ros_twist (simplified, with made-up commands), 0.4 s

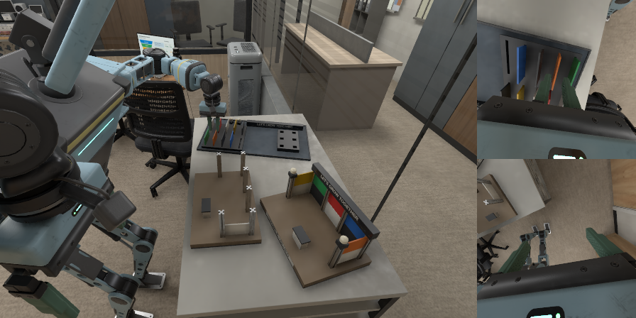R 378 -353 394, 0 1 -100, 0 -100 -1, 110. L 385 449 92, -1 -1 -100, -100 5 1, 23. Base. Camera 577 -501 699, -6 77 -63, 100 9 1

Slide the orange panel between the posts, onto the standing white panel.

right_twist: {linear: {x: 0.000, y: 0.000, z: 0.000}, angular: {x: 0.00, y: 0.00, z: 0.00}}
right_gripper: {position: 0.110}
left_twist: {linear: {x: 0.000, y: 0.003, z: -0.015}, angular: {x: 0.00, y: 0.00, z: 0.00}}
left_gripper: {position: 0.023}
cmd_vel: {linear: {x: 0.000, y: 0.000}, angular: {z: 0.000}}
